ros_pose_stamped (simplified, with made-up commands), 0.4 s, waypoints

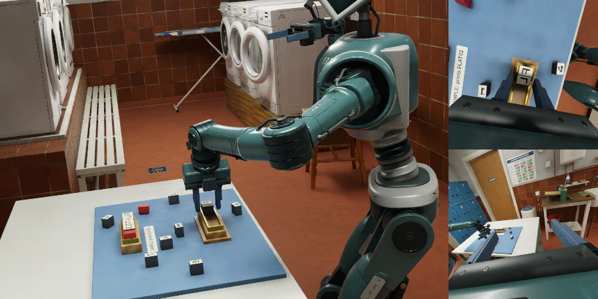R 294 -355 407, 78 61 -9, 62 -79 0, 110. L 417 246 65, 12 -30 -95, -92 -39 0, 41. Base. Camera 21 1641 617, 23 -93 -27, -97 -22 -8
right_pose: {position: {x: 0.2945, y: -0.3553, z: 0.4066}, orientation: {x: -0.697, y: -0.240, z: -0.638, w: 0.221}}
right_gripper: {position: 0.1100}
left_pose: {position: {x: 0.4174, y: 0.2462, z: 0.0654}, orientation: {x: 0.823, y: -0.544, z: 0.135, w: 0.091}}
left_gripper: {position: 0.0408}
base: {forward: 0.0000, left: 0.0000, turn_left: 0.000}

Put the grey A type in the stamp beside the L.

left_pose: {position: {x: 0.4266, y: 0.2686, z: 0.0956}, orientation: {x: 0.824, y: -0.542, z: 0.135, w: 0.091}}
left_gripper: {position: 0.0459}
base: {forward: -0.0001, left: 0.0001, turn_left: 0.000}
